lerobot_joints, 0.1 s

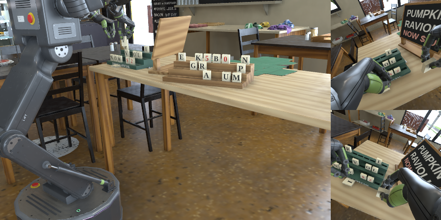R joints 110 31 -111 124 -124 68 -57, 455 -27 974, 6 33 -94, 98 -21 0, 7, tips 15 34 124, 23 55 126, 6 57 124, -10 43 55, -22 42 50. L joints 77 52 -74 117 66 -62 62, 483 111 969, -8 -33 -94, -98 20 1, 0, tips 14 -41 124, 24 -51 126, 6 -52 126, -10 -40 66, -21 -39 60. Torso joints 392. Base. Camera -756 -1286 1127, 73 60 -32, 62 -78 -4
{"right_j1.pos": 110.1, "right_j2.pos": 30.7, "right_j3.pos": -110.8, "right_j4.pos": 123.8, "right_j5.pos": -124.4, "right_j6.pos": 67.8, "right_j7.pos": -57.4, "right_grip.pos": 7, "right_thumb_x.pos": 15.3, "right_thumb_y.pos": 34.2, "right_thumb_z.pos": 123.9, "right_index_x.pos": 23.5, "right_index_y.pos": 55.4, "right_index_z.pos": 125.7, "right_middle_x.pos": 6.0, "right_middle_y.pos": 57.1, "right_middle_z.pos": 124.5, "right_ring_x.pos": -10.1, "right_ring_y.pos": 43.5, "right_ring_z.pos": 55.4, "right_little_x.pos": -22.0, "right_little_y.pos": 42.0, "right_little_z.pos": 50.4, "left_j1.pos": 77.3, "left_j2.pos": 52.0, "left_j3.pos": -74.5, "left_j4.pos": 116.5, "left_j5.pos": 65.6, "left_j6.pos": -62.3, "left_j7.pos": 62.2, "left_grip.pos": 0, "left_thumb_x.pos": 14.5, "left_thumb_y.pos": -40.7, "left_thumb_z.pos": 124.2, "left_index_x.pos": 24.0, "left_index_y.pos": -51.0, "left_index_z.pos": 125.6, "left_middle_x.pos": 5.8, "left_middle_y.pos": -51.7, "left_middle_z.pos": 125.9, "left_ring_x.pos": -9.9, "left_ring_y.pos": -40.1, "left_ring_z.pos": 65.8, "left_little_x.pos": -21.2, "left_little_y.pos": -38.8, "left_little_z.pos": 59.5, "t1.pos": 392.0, "forward.pos": 0.0, "left.pos": 0.0, "turn_left.pos": 0.0}

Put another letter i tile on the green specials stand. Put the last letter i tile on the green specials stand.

{"right_j1.pos": 110.3, "right_j2.pos": 32.3, "right_j3.pos": -111.0, "right_j4.pos": 125.0, "right_j5.pos": -124.9, "right_j6.pos": 67.5, "right_j7.pos": -57.5, "right_grip.pos": 0, "right_thumb_x.pos": 18.0, "right_thumb_y.pos": 50.5, "right_thumb_z.pos": 118.6, "right_index_x.pos": 22.0, "right_index_y.pos": 45.6, "right_index_z.pos": 122.1, "right_middle_x.pos": 6.2, "right_middle_y.pos": 50.2, "right_middle_z.pos": 121.6, "right_ring_x.pos": -10.2, "right_ring_y.pos": 43.7, "right_ring_z.pos": 55.2, "right_little_x.pos": -21.6, "right_little_y.pos": 42.0, "right_little_z.pos": 50.4, "left_j1.pos": 77.8, "left_j2.pos": 50.9, "left_j3.pos": -74.6, "left_j4.pos": 117.0, "left_j5.pos": 64.8, "left_j6.pos": -63.3, "left_j7.pos": 63.5, "left_grip.pos": 0, "left_thumb_x.pos": 16.5, "left_thumb_y.pos": -52.7, "left_thumb_z.pos": 119.2, "left_index_x.pos": 22.0, "left_index_y.pos": -44.0, "left_index_z.pos": 122.6, "left_middle_x.pos": 5.8, "left_middle_y.pos": -43.7, "left_middle_z.pos": 121.9, "left_ring_x.pos": -9.9, "left_ring_y.pos": -40.1, "left_ring_z.pos": 62.8, "left_little_x.pos": -21.2, "left_little_y.pos": -38.8, "left_little_z.pos": 56.5, "t1.pos": 392.0, "forward.pos": 5.4, "left.pos": 22.3, "turn_left.pos": -0.3}
